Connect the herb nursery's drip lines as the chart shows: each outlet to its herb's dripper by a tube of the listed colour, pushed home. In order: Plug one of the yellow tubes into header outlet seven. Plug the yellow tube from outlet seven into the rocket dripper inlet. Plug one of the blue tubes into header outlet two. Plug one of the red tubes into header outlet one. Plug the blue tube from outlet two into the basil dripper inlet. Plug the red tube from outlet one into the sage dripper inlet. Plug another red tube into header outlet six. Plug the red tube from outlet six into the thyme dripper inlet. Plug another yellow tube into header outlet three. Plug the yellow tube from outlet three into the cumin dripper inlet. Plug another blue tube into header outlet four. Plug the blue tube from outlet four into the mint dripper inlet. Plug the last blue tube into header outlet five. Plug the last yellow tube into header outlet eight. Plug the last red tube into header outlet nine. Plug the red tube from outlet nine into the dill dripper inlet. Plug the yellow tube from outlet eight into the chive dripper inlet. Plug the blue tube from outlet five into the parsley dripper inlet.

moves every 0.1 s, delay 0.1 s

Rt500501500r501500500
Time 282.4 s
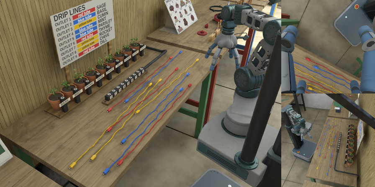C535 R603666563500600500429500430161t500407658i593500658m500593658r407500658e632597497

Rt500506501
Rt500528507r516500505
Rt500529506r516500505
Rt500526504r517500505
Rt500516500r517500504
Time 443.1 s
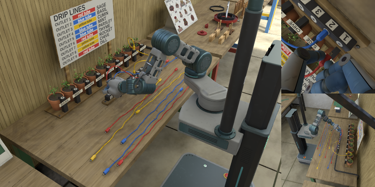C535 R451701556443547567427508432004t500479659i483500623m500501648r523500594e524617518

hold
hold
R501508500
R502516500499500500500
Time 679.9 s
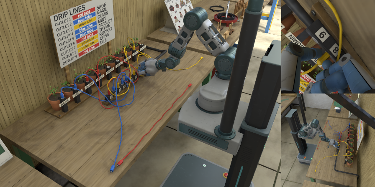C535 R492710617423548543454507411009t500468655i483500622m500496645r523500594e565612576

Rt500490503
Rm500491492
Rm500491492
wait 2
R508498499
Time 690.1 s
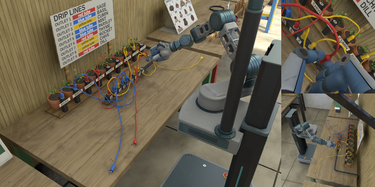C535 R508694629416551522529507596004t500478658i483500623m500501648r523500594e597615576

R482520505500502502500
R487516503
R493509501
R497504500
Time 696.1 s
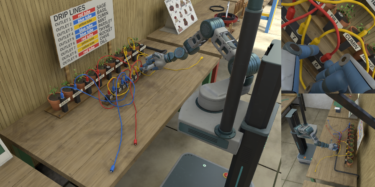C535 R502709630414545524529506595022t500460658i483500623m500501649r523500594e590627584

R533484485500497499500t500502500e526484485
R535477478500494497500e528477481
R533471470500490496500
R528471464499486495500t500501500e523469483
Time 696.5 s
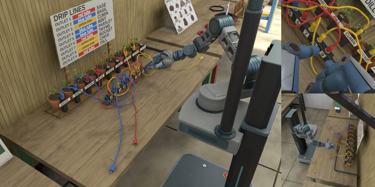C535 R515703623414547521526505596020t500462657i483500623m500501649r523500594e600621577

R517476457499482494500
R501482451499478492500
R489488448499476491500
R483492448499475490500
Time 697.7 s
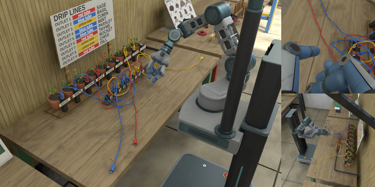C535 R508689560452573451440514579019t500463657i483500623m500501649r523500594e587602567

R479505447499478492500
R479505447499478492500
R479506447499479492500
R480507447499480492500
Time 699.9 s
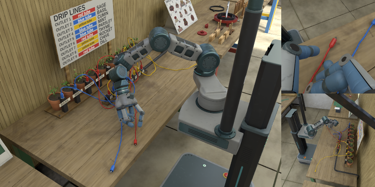C535 R486713492526575439409541511018t500461657i483500623m500498646r523500594e519628551

hold
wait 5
R499503492499498500500
R498507482499496500500
R497511473500495500500
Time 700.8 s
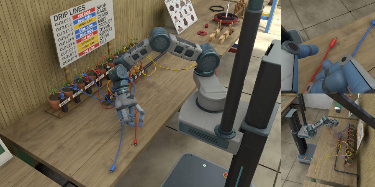C535 R486714491527575439409541510017t500459657i483500622m500495644r523500594e519628550

R497513469500494500500
R497516472500494500500e484517481
R497518478500496500500
R499516488500498500500
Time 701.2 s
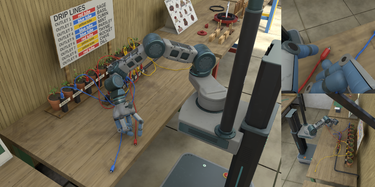C535 R485719479532575442409541502017t500459657i483500622m500495644r523500594e511634542

R500513496
R500508500
hold
Rm500497498
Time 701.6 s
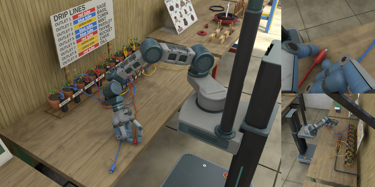C535 R485725476533575442409541501017t500459657i483500622m500495644r523500594e509638540

Rm500496497
Rm500494497
Rm500493496
Rm500493495
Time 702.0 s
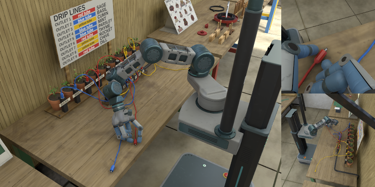C535 R485725476533575442409541501016t500459657i483500622m500494644r523500594e509638540

Rt500507503m500498499
Rm500496496
Rt500508502m500496495
Rt500512499
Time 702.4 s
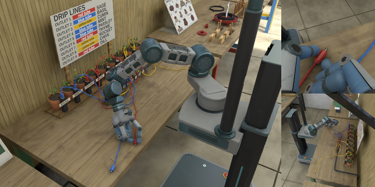C535 R485725476533575442409541501011t500464660i483500622m500494644r523500594e509638540

Rt500513499m500495495
Rt500513499m500494495
Rt500514498m500493494
Rt500518494m500492493
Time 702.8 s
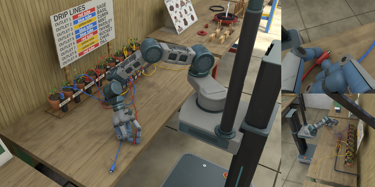C535 R485724476534574442409542500006t500469661i483500622m500494644r523500594e509638540

Rt500522491m500491493
Rt500522491
Rt500522491
Rt500522491
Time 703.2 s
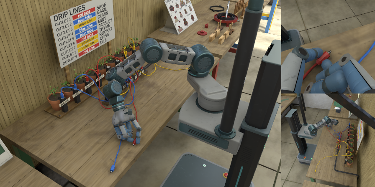C535 R485724476534574442409542500005t500471661i483500622m500495645r523500594e509638540

Rm500490491
R498501499
R498492500
R498480500t500522490m500490491
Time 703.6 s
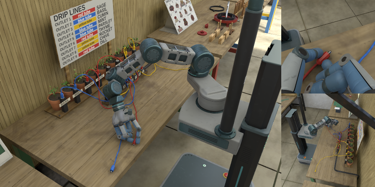C535 R485724476534574442409542500005t500472661i483500622m500496645r523500594e509638540

R500466500t500522490m500490492
R500462500
R500474500
hold
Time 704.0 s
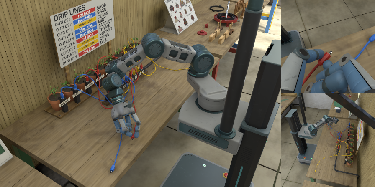C535 R485712476533575442409541501004t500475660i483500623m500498646r523500594e511630541

hold
hold
hold
Re496491498
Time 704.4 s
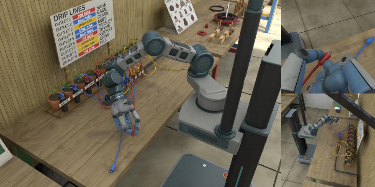C535 R485710476533575442409541501004t500475660i483500623m500499646r523500594e512628541

Re493482496
R500500499e493479495
Re492481494
Re492483494
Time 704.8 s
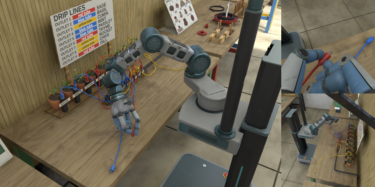C535 R485710476533574442409541501004t500475660i483500623m500499646r523500594e509623540

R501498503501499501500e496485496
R503491514504497503500e506482501
R506484526506495505500
R509478537509492507500
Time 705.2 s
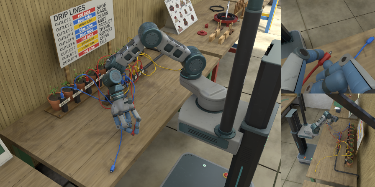C535 R485708478533576444408539500004t500475660i483500623m500499646r523500594e508615538

R511475544511491508500
R511474547512490508500
R512474548512490508500
R511475549513489509500
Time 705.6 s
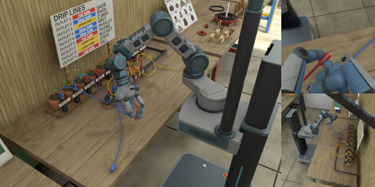C535 R489699496529586459405529494004t500475660i483500623m500499646r523500594e522605544

R512476549513489509500
R512478549513489509500
R512480550514489510500
R512481550514488510500
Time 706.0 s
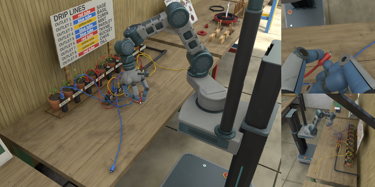C535 R494689517521595478403518483004t500476660i483500623m500499646r523500594e540597549

R513481550514488510500
R512482551515488511500
R511483551515488511500
R510483552516488511500
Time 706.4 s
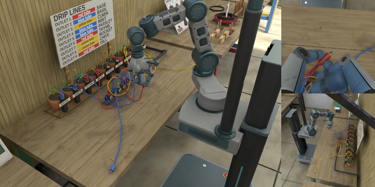C535 R498682539508600499405507469004t500476660i483500623m500499646r523500594e560592551

R507484552516488511500
R504485553517487512500
R500487553518486513500
R496488553518486513500
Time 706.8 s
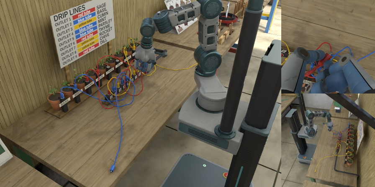C535 R501675561490598519412500453004t500477660i483500623m500500647r523500594e575589553

R492488553518486513500
R488489553519486514500
R485491552519485515500
R482492551518485515500
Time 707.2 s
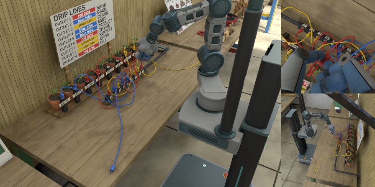C535 R497670584466586538423498436004t500478659i483500623m500500648r523500594e585589555

R479493550517486514500
R474496547515488513500
R469500543513489511500
R464503538511491509500
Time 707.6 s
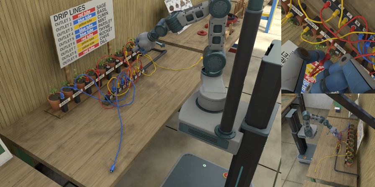C535 R488668605443568547438502422004t500478659i483500623m500500648r523500594e584589555

R462506534509492508500e467512520
R460507530508493507500
R462507527507495507500
R466507523505496506500
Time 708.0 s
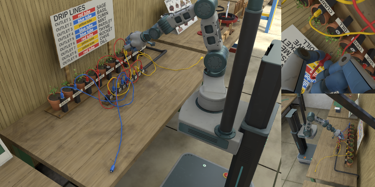C535 R472669620431555547447507415004t500478659i483500623m500500648r523500594e571593563

R474506517504497504500
R487502509
hold
hold
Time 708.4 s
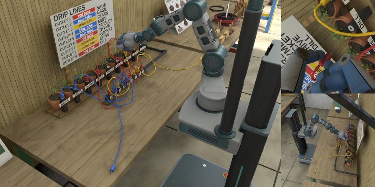C535 R462672627427549547450509414004t500478659i483500623m500501648r523500594e561597569

hold
hold
hold
R498510501
R496521503
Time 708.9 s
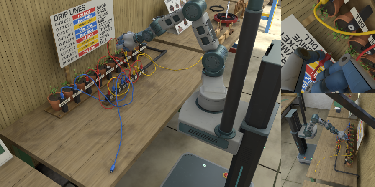C535 R462671627427549547450509414004t500478659i483500623m500501648r523500594e561597569

R495526503
R496525503500500501500
R497525503
R496524503
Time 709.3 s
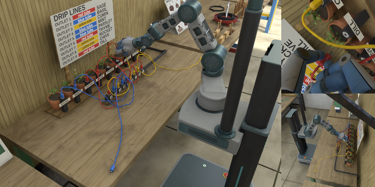C535 R460681628426548547450509414004t500478659i483500623m500501648r523500594e555601572

R497515502
hold
hold
hold
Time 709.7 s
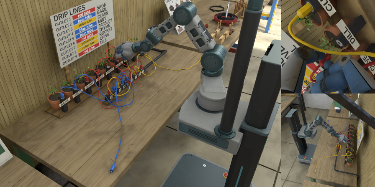C535 R459687629426548547450509414004t500478659i483500623m500501648r523500594e551605574

hold
R502509500499500500500
R503517501499501501500
R502516502
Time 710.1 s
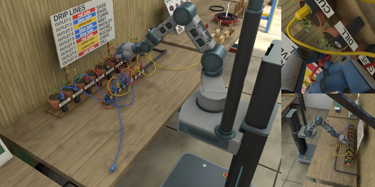C535 R459690629426548547450508414004t500478659i483500623m500501648r523500594e551605574

R501509500
R500505500
R500505500
R500504500
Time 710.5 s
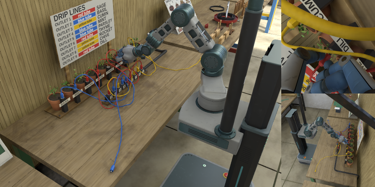C535 R460694629426548548449507414004t500478659i483500623m500501648r523500594e549607575

R500503499
R500504500
R500504500
hold
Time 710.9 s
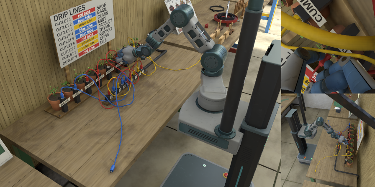C535 R459695629426547548450507414004t500478659i483500623m500501648r523500594e548608576

hold
hold
R500506500
R500509500
R500511500
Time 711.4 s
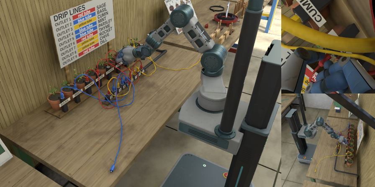C535 R459695629426547548450508414004t500478659i483500623m500501648r523500594e547608576

R501513500
R501513500
R500509500
R500504500
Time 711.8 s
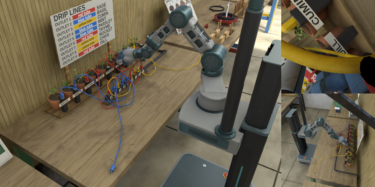C535 R460697629426546548449508414004t500478659i483500623m500501648r523500594e546610576

R500500500
R500499500
hold
hold
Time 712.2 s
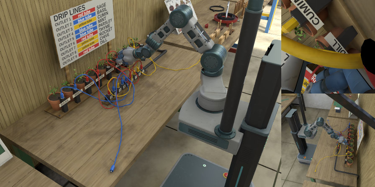C535 R460697629426548548450508414004t500478659i483500623m500501648r523500594e547609576

Rt500493498m500490493
Rm500490492
Rt500493498m500490492
Rt500493497m500490491
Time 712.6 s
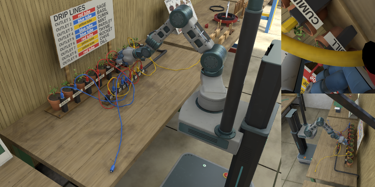C535 R459697629426548547450507414006t500473658i483500623m500498646r523500594e547609576

Rt500493497
Rt500487501m500491493
Rt500487502
Rt500491503m500492495
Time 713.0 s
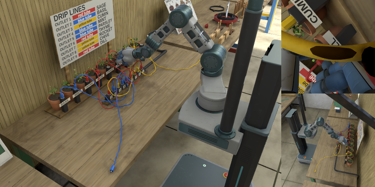C535 R459697628426548547450507414013t500464655i483500622m500496644r523500594e547609576

Rm500493496
Rm500493496
Rm500492495
Rm500491493
Rm500490492
R505499502m500490491e507502499
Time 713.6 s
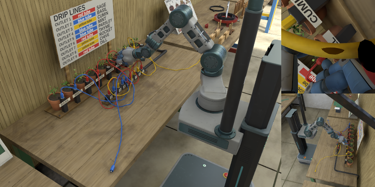C535 R459697628426548547450507414020t500456658i483500622m500495645r523500594e547609576

R511496498e511497496
R519491493
R523487486t500501500m500495495
R528481483t500502500m500498498
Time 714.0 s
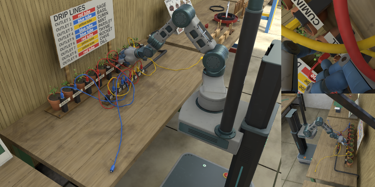C535 R463695627426548548449508414019t500456658i483500622m500493644r523500594e551607574

R534474482499501500500m500499499
R538469484499503499500t500502500
R540467485499504498500
R543471492498507497500
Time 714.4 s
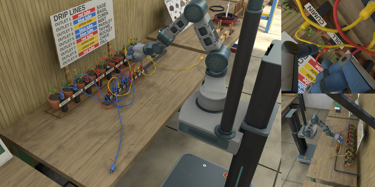C535 R477685620427548549448507415018t500458658i483500622m500494645r523500594e565598567

R547478501497511496500t500501499
R549486511496515495500
R549494518496519494500
R548499523495520493500
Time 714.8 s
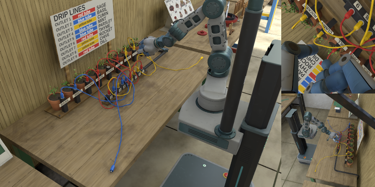C535 R497675620437554557436507423017t500459657i483500622m500495645r523500594e583591558

R548501525495520492500
R548502526495521492500
R547504527495521493500
R546505528496520493500
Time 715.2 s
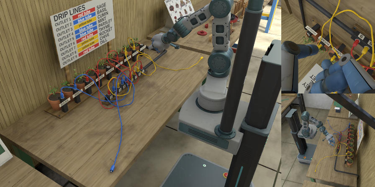C535 R518676630461563567418510443016t500459657i483500622m500495645r523500594e588589556

R547507528496520493500
R546509528495519493500
R545510529496519493500
R545511530496519493500
